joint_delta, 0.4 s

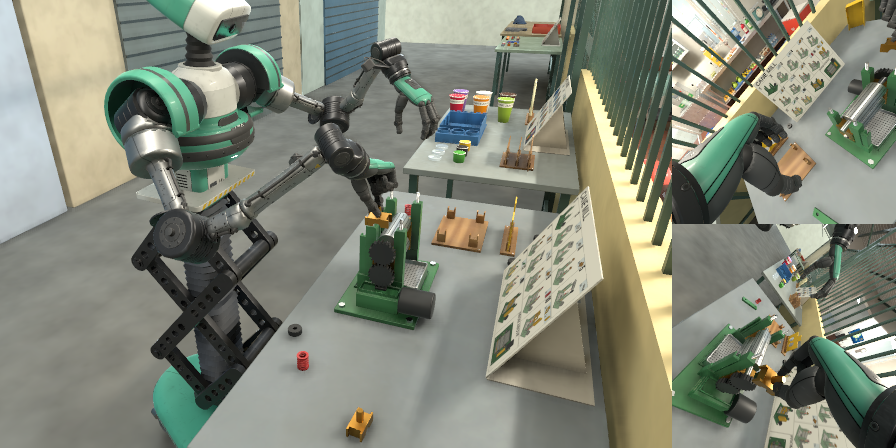R joints 43 32 -18 101 79 -86 -57, 514 -127 267, 30 16 -94, 3 98 18, 2, tips 15 34 124, 16 56 125, 6 45 63, -10 42 56, -22 42 51. L joints 50 43 -18 113 57 -99 16, 500 220 335, 0 -1 -100, -94 34 0, 62, tips 15 -8 124, 21 -85 126, 4 -86 125, -13 -86 121, -27 -88 109. Torso joints 316. Base. Camera 777 -1057 706, -32 84 -44, 93 36 -1

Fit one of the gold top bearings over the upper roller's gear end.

R534459467485483508523498t502515495i503485494m500500500r500500500l501499500 L500500500501500500501499t500500500i500500500m500500500r500500500l500501500
